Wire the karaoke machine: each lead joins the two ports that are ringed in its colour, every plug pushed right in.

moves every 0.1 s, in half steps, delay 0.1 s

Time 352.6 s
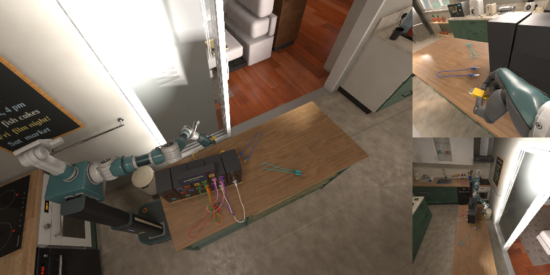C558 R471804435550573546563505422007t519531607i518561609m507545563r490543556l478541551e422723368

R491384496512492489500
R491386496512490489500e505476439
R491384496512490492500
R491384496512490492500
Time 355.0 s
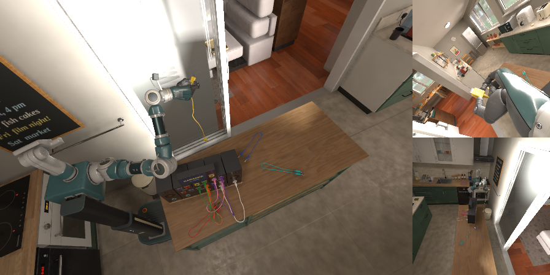C558 R462660435541522589590507457007t518531607i518561609m507545563r490543556l478541551e422704341

R490382498515490490500
R491382496513490491500
R491380496512492489500
R490382494512492489500
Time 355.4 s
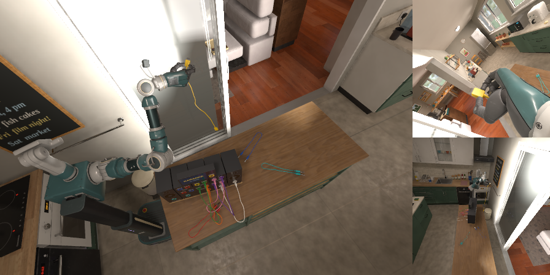C558 R461636435535512593593505464007t518531607i518561609m507545563r490543556l478541551e419694346

R489382496513490491500
R490384498513490491500
R490394498513492491500
R490408498512492492500
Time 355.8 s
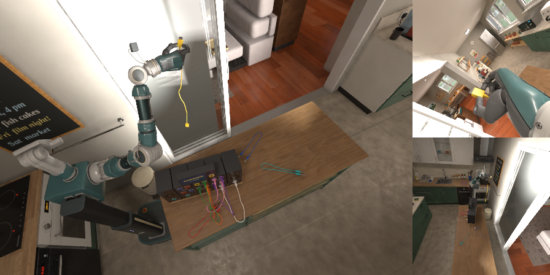C558 R459611435529502596596502471007t519531607i518561609m507545563r490543556l478541551e412678346

R492432497508494494500
R495456498504496496500
R496480497
R496492497502500499500
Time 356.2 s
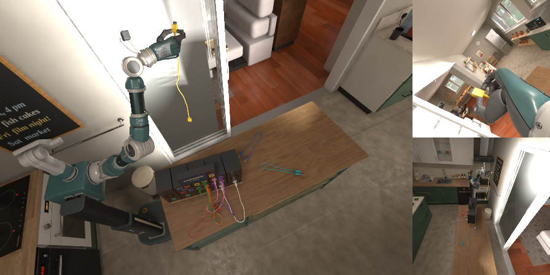C558 R458599435526496597597500474007t519531607i518561609m507545563r490543556l478541551e405669349

hold
hold
hold
hold
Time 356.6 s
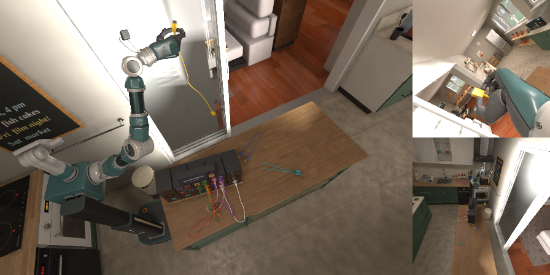C558 R458598435526496597597500474007t518531607i518561609m507545563r490543556l478541551e405669349

hold
R497502499
hold
hold
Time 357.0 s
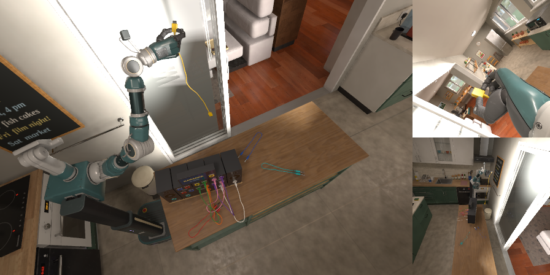C558 R458599435526496596597500474007t519531607i518561609m507545563r490543556l478541551e405669349

hold
hold
hold
hold
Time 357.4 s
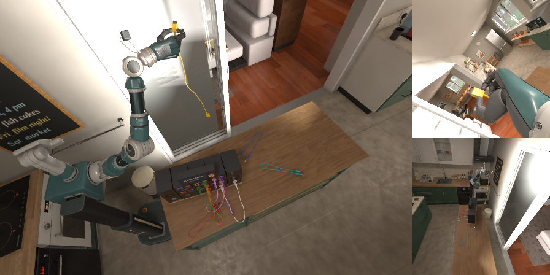C558 R458599435526496597597500474007t519531607i518561609m507545563r490543556l478541551e405669349

hold
hold
hold
hold
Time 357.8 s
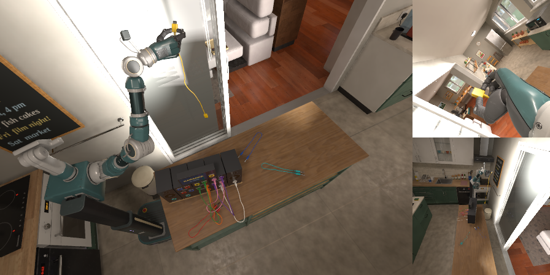C558 R458599435526496597597500474007t519531607i518561609m507545563r490543556l478541551e405669349

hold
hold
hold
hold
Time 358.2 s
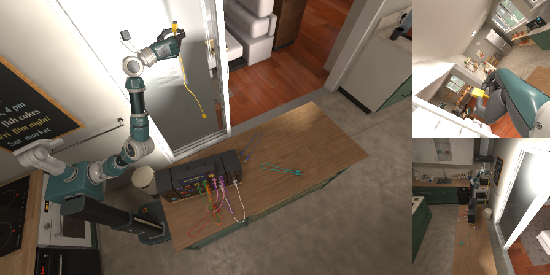C558 R458599435526496596597500474007t519531607i518561609m507545563r490543556l478541551e405669349

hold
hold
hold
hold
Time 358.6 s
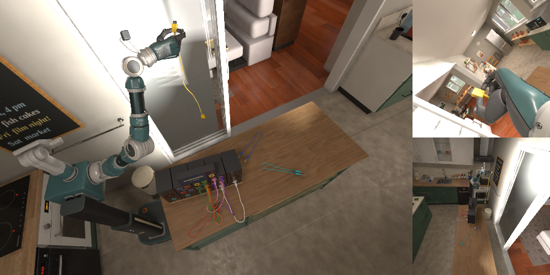C558 R458599435526496596597500474007t519531607i518561609m507545563r490543556l478541551e405669349

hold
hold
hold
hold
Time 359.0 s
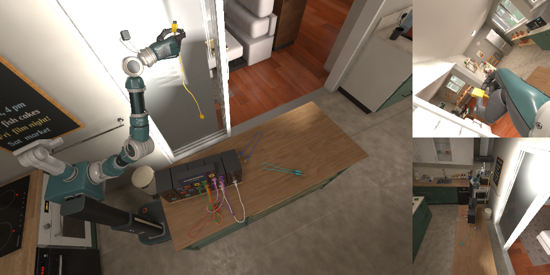C558 R458599435526496597597500474007t519531607i518561609m507545563r490543556l478541551e405669349

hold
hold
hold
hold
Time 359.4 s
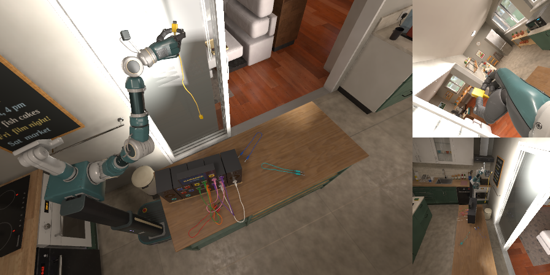C558 R458599435526496597597500474007t519531607i518561609m507545563r490543556l478541551e405669349

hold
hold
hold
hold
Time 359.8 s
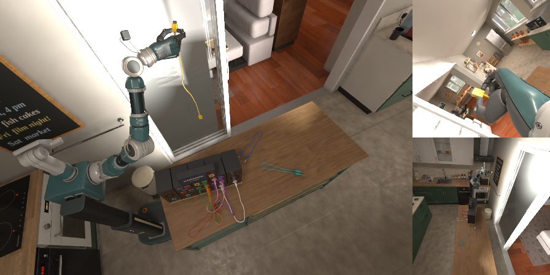C558 R458599435526496597597500474007t519531607i518561609m507545563r490543556l478541551e405669349

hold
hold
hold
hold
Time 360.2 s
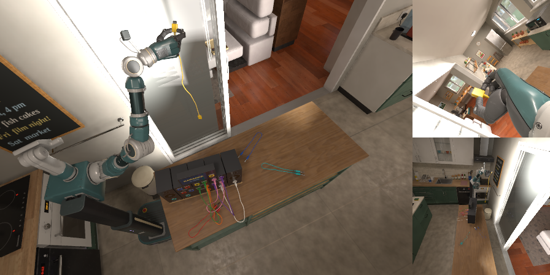C558 R458599435526496596597500474007t519531607i518561609m507545563r490543556l478541551e405669349

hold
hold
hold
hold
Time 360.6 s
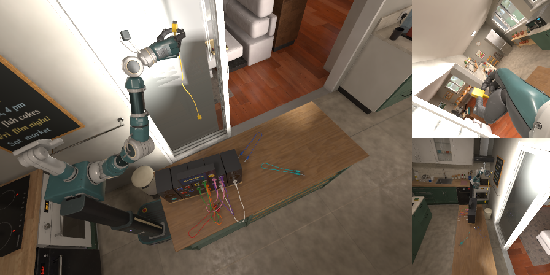C558 R458599435526496596597500474007t519531607i518561609m507545563r490543556l478541551e405669349

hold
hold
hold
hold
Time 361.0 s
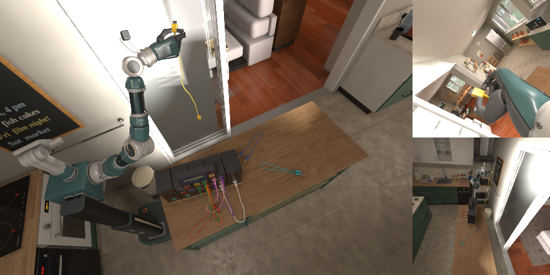C558 R458599435526496596597500474007t519531607i518561609m507545563r490543556l478541551e405669349

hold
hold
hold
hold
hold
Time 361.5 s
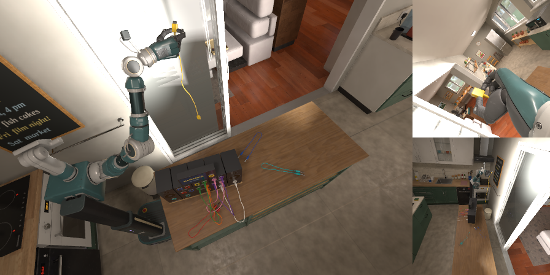C558 R458599435526496596597500474007t519531607i518561609m507545563r490543556l478541551e405669349

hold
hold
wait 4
B496501498
B490502495
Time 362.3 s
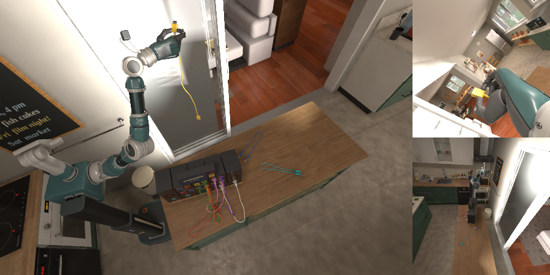C558 R458599435526496596597500474007t519531607i518561609m507545563r490543556l478541551e405669349

B482504490
B474506486
B466508481
B460510478
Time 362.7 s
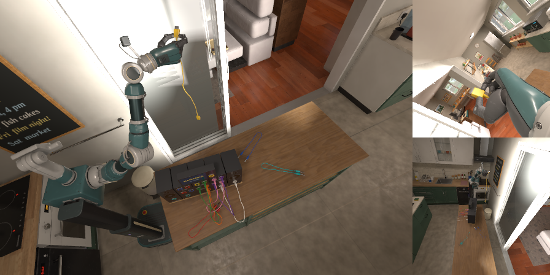C558 R462599423529496596596500471007t519531607i518561609m507545563r490543556l478541551e406669340

R495498494 B455511475
B450512473
B445513471
B442515469
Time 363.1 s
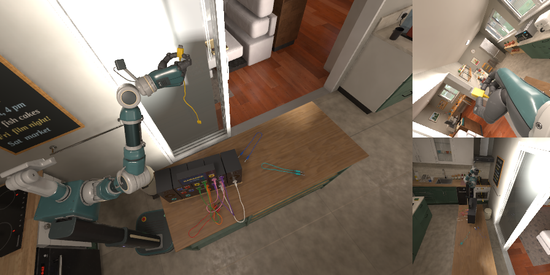C558 R468599391536496593593500464007t519531607i518561609m507545563r490543556l478541551e407669314

B440516467
B439516466
B438516466
B438515467
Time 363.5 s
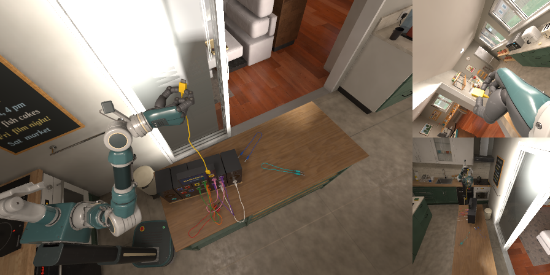C558 R473599349544496590590500456007t519531607i518561609m507545563r490543556l478541551e404669279

B440515467
B443514468
B446514470
B449513473
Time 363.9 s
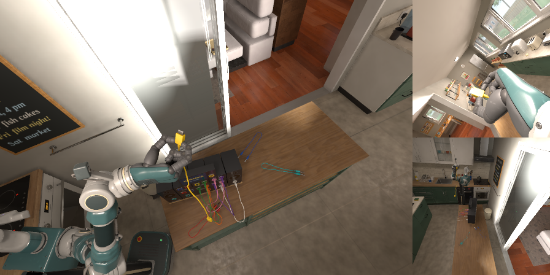C558 R474599307553496585585500447007t519531607i518561609m507545563r490543556l478541551e399669244

B454511476
B460510479
B467508482
B474506485
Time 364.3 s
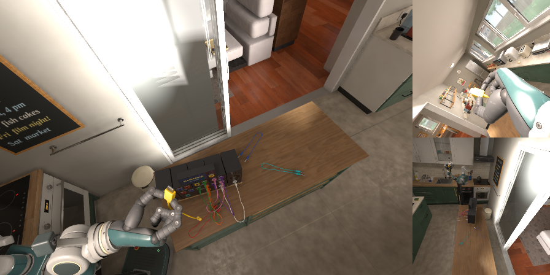C558 R471599276558496581581500442007t519531607i518561609m507545563r490543556l478541551e393669218

B482504489
B489502494
hold
hold
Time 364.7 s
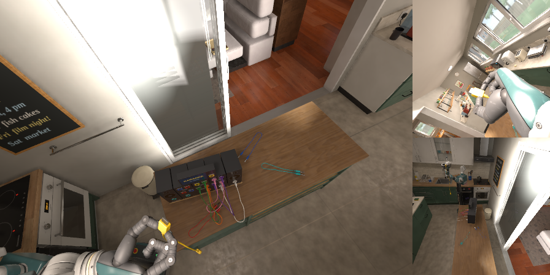C558 R470599265560496580580500440007t519531607i518561609m507545563r490543556l478541551e389669206

hold
hold
hold
hold
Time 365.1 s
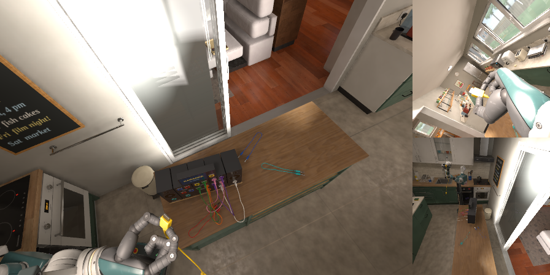C558 R471599267560496580580500440007t519531607i518561609m507545563r490543556l478541551e389669206

hold
hold
hold
hold
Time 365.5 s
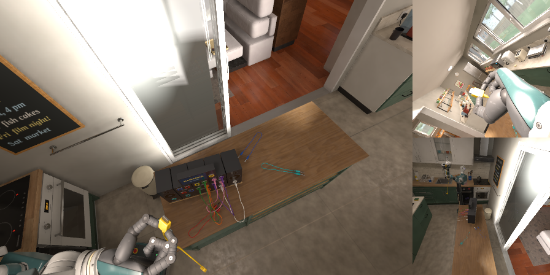C558 R471599266560496580580500440007t519531607i518561609m507545563r490543556l478541551e389669206

R493500504500498500500
R489498505
R485498510500494500500
R480498514500492500500
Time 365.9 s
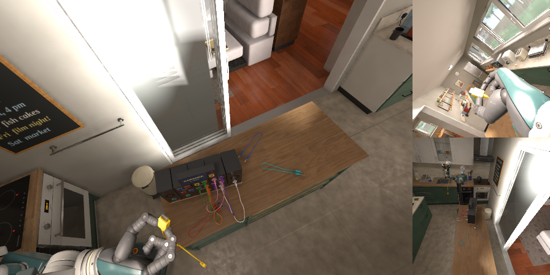C558 R470599267559496580580500441007t519531607i518561609m507545563r490543556l478541551e389669206

R477500521500488500500
R472500525500486500500
R465500533500482500500
R461498538500478500500
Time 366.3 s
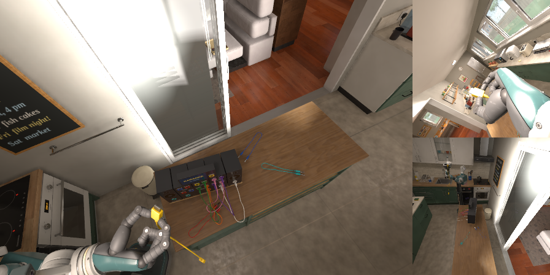C558 R465599271552496585585500448007t519531607i518561609m507545563r490543556l478541551e390669206

R454498543499474498500t501515493i503483490
R451500549499472498500
R445500555500470500500
R441500561500468500500
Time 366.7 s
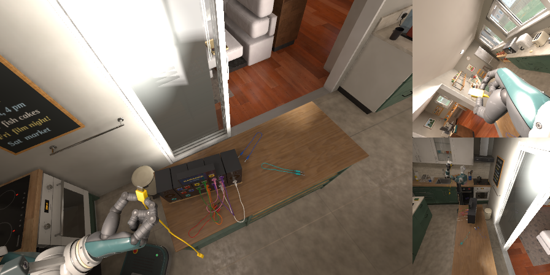C558 R456599281536496593593500464007t518531607i521561609m507545563r490543556l478541551e391671206

R435500566500464500500
R431500573500460500500
R430500574500460500500
R431500573500460500500
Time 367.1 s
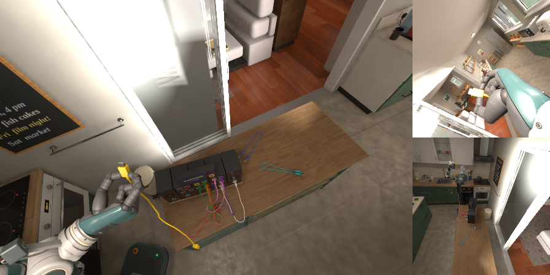C558 R442599295511496599599500489007t518531607i521561609m507545563r490543556l478541551e392671208

R434500569500462500500
R438500565502464499500t503515493i500484489
R444500557502468499500
R448500553500470500500e511504535
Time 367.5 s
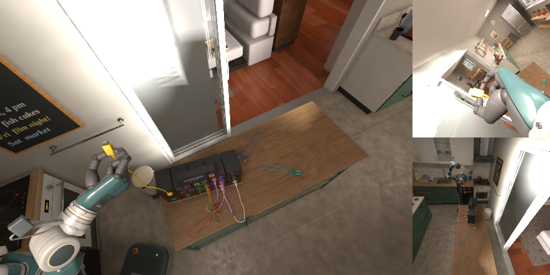C558 R428599309485496599599500515007t518531607i520561609m507545563r490543556l478541551e393671214

R454500546499474498500
R458500541499478498500
R463498534500480500500
R465498529500482500500
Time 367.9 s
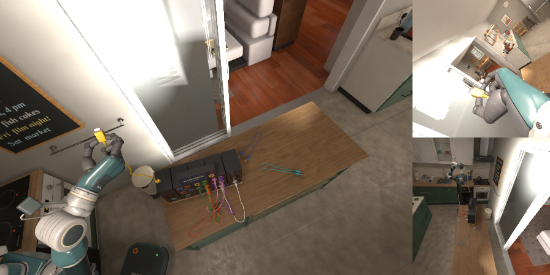C558 R419600319468496595595500532007t519531607i519561609m507545563r490543556l478541551e394670220

R473500522500486500500
R479500515502490499500
R485500510502494499500
R487498506500496500500
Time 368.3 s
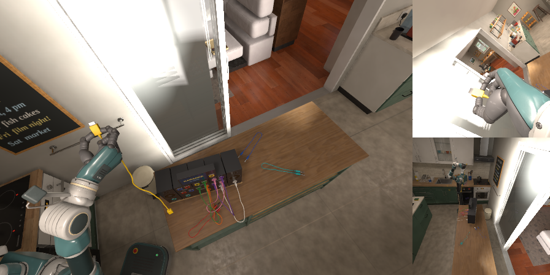C558 R414600324459496591591500541007t519531607i519561609m507545563r490543556l478541551e394670223

hold
hold
hold
hold
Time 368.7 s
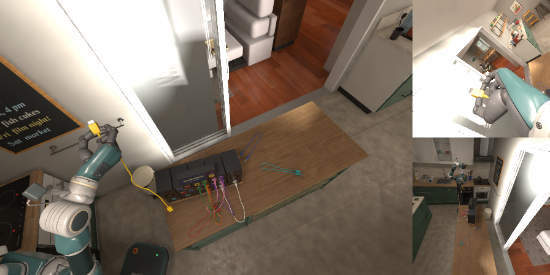C558 R414600325458496591591500542007t519531608i519561609m507545563r490543556l478541551e394669224

hold
hold
R495498494
hold
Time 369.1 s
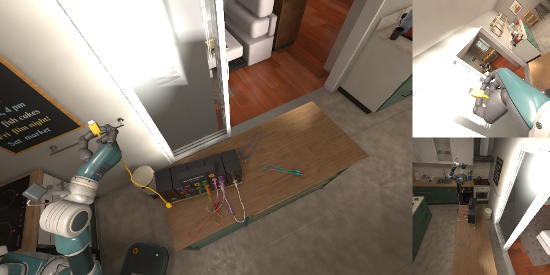C558 R414600325458496591591500542007t519531608i519561609m507545563r490543556l478541551e394669224

hold
hold
hold
hold
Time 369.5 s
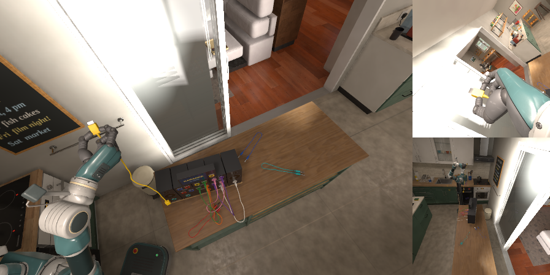C558 R414600324458496591591500542007t519531608i519561609m507545563r490543556l478541551e394669224

hold
hold
hold
hold
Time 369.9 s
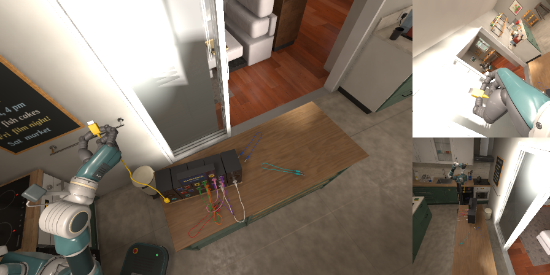C558 R414600324458496591591500542007t519531608i519561609m507545563r490543556l478541551e394669224

hold
hold
hold
hold
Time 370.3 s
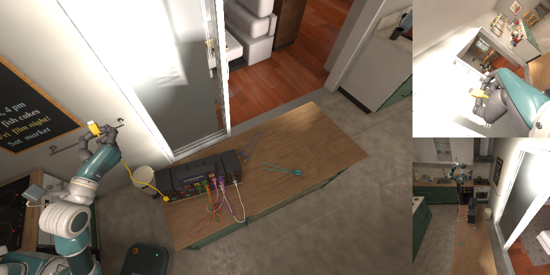C558 R414600324458496591591500542007t519531608i519561609m507545563r490543556l478541551e394669224

Rt502516492i502485491
hold
R496504497
R496518497
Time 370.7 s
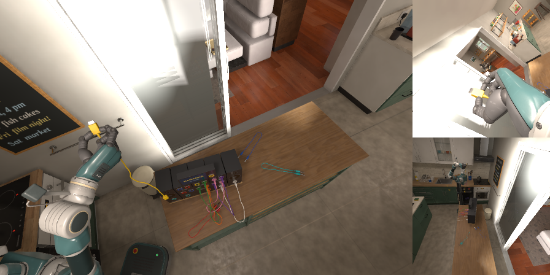C558 R414600324458496591591500542007t520531607i518561609m507545563r490543556l478541551e394669224

R496540497
R496566497502498499500
R499588498
R500606500e549598478
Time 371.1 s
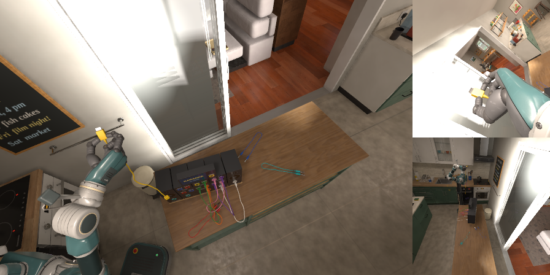C558 R414610324458495591591500542007t520531607i518561609m507545563r490543556l478541551e398675220

R498616501e549612486
R496620502499500498500
R494618501501498497500
R494618501
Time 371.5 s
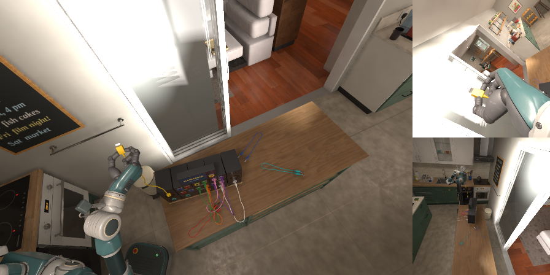C558 R414633325458495591591499542007t520531607i518561609m507545563r490543556l478541551e408697217

R495620503
R495618503499498498500
R496618502e493656548
R496618502e478648540
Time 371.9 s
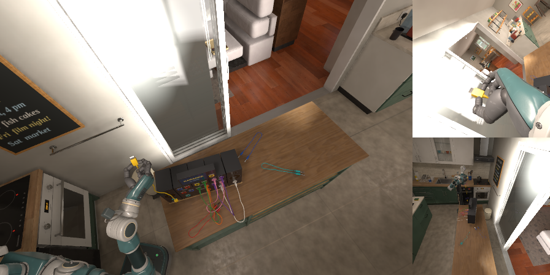C558 R414658325457495590590498543007t520531607i518561609m507545563r490543556l478541551e412726224

R498620501499500498500e465642529
R496618500501498497500e456630515
R498620501
R498618501
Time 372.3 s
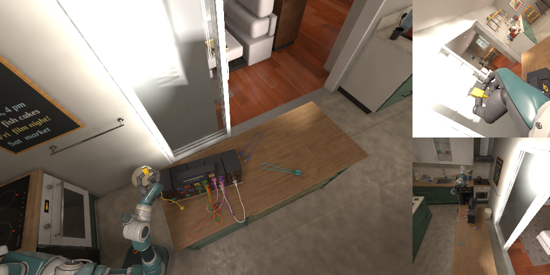C558 R414682326456495590590496544007t520531607i518561609m507545563r490543556l478541551e406755230

R497618499
R498616496501498497500
R503610487496498497500
R511600472491500496500
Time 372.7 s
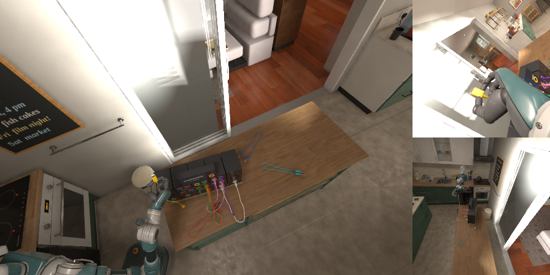C558 R414707325455495589589495544007t520531607i518561609m507545563r490543556l478541551e394776228

R519588453485500492500
R528576435479498488500
R533566423473498487500
R536564419471500488500
